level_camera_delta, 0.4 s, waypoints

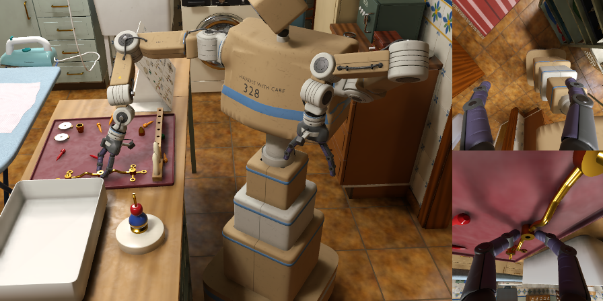R -468 1068 1369, -43 87 -25, 50 0 -86, 24, tips 0 -21 146, 0 20 147. L 232 853 1123, 0 100 0, -84 0 54, 126, tips 0 75 146, 0 -74 147. Base. Camera 1894, -1 58 81, 100 1 0

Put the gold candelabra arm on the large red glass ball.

R499504500500500500479t500514495i500482493 L500500500500500500500 B500500500
